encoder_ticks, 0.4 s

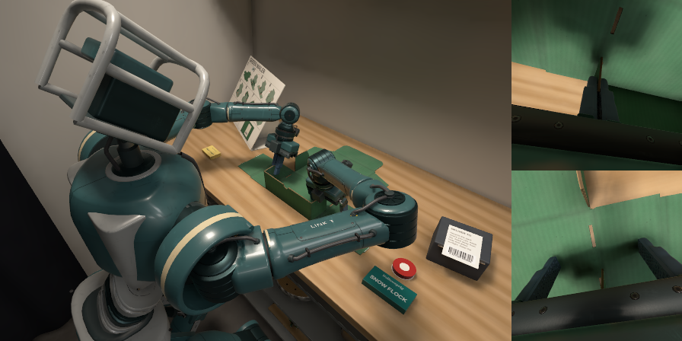R joints 97 31 -109 98 -103 68 -110, 525 -117 18, 31 0 -95, 1 -100 0, 110. L joints 86 19 -86 68 100 -102 52, 494 93 57, -31 -1 -95, 2 -100 0, 2. Torso joints 252. Base. Camera -89 -502 687, 51 62 -60, 76 -65 -3
3152,2399,811,3161,873,2817,799,110,3029,2260,1068,2823,3187,882,2638,2,252,0,0,2048

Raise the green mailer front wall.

3148,2376,814,3118,928,2851,779,110,3017,2250,1059,2805,3175,893,2628,0,250,0,0,2048
